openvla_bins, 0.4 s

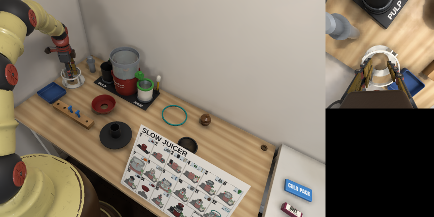R -522 -193 1196, -9 63 77, 17 77 -61, 49. Base. Camera 904, 9 -62 -78

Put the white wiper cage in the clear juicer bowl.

127 131 132 128 128 127 130 128 128 128
